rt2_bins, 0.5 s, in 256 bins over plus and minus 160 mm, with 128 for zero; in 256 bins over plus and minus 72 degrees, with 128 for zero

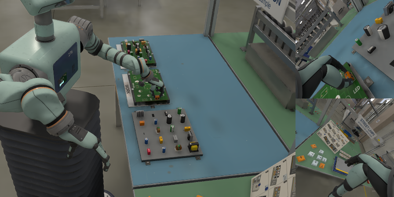R 365 -434 422, 0 0 -100, 100 0 0, 81, tips 13 -10 103, 18 89 104, 3 90 105. L 354 395 39, 0 0 -100, -90 -44 0, 9, tips 13 -25 105, 13 -55 105, 6 -38 55. Base. Camera 635 -942 1040, -19 78 -60, 96 27 4

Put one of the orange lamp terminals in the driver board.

0 128 128 128 128 128 128 0 128 128 128 128 128 128 128 128 128 128 128 128 128 128 128 219 128 133 129 127 122 129 128 128 128 128 128 128
